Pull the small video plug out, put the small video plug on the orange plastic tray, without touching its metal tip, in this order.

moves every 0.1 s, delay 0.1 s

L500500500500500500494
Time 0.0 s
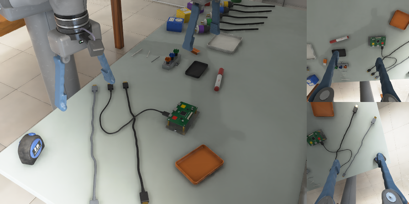C540 R461604377500600500431500428124e379539363 L537600438500600500431500427124e539548520

L498502497
L494505494499499499476
L487511485498497498500
L478518477497496496460
L471525468496494495470
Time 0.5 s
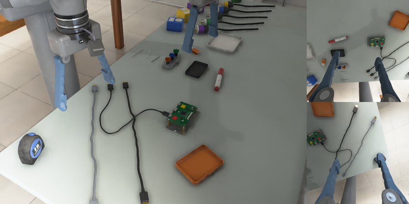C540 R461604377500600500431500427124e379539363 L535602436501600499432500426108e539549519

L467530464496493494473
L466532462495493493500
L466534462495493493474e487521465
L466537463494493493500
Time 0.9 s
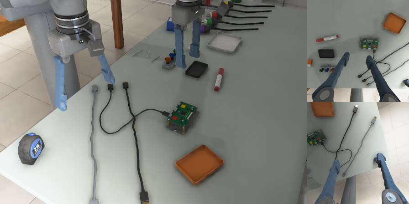C540 R461604377500600500431500427124e379539363 L525611424508600495438501421058e536553509

L468539464494493494492
L472542468494493494500
L477544474495493494500
L483539481495494495500
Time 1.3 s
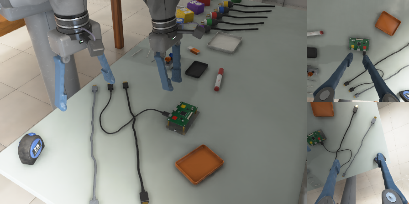C540 R461604377500600500431500427124e379539363 L514625411516598491445501416034e530561496

L490530489496496496500
L496518495
L499509498
hold
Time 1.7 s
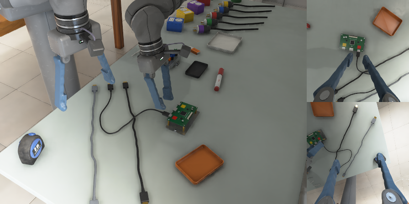C540 R461604377500600500431500427124e379539363 L509636406522597488450500413034e527568491

hold
hold
L500504500
L500510500500500500494
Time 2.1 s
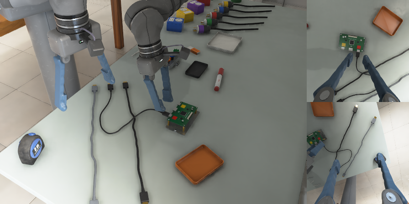C540 R461604377500600500431500427124e379539363 L509637406522597487450500413034e526568491

L500519501
L499524501500500500492
L500524501
L500518500
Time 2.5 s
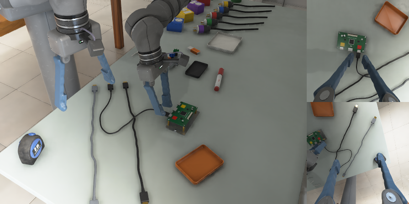C540 R461604377500600500431500427124e379539363 L509644406522597488450500413026e526571492

L500511500
hold
hold
L500500500500500500474
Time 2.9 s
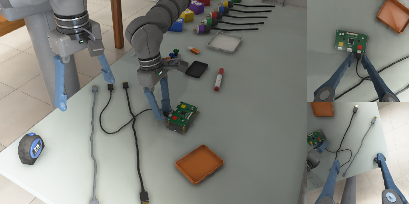C540 R461604377500600500431500427124e379539363 L509647406522597487450500413026e525574492

hold
hold
hold
hold
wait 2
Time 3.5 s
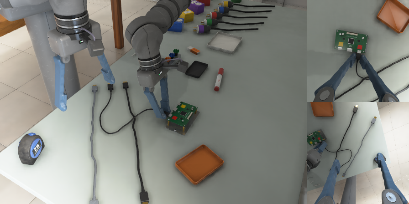C540 R461604377500600500431500427124e379539363 L509647406522597487450500413013e525574492

hold
L499499500
L498499501
L495499503
L491499505
L488499507
L486500508500500500500
L490500506
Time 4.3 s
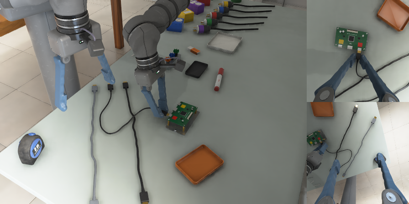C540 R461604377500600500431500427124e379539363 L506647408522597487450500413013e525574492

L495501503
L497500502
L498500501
hold
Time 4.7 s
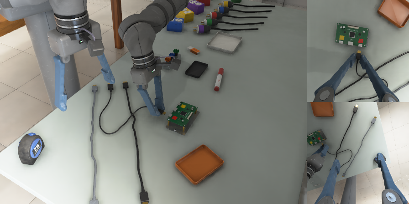C540 R461604377500600500431500427124e379539363 L505647409523597487450500413013e525574492

hold
L501495499
L502489497
L505480491500503500500
L509476485500507499500
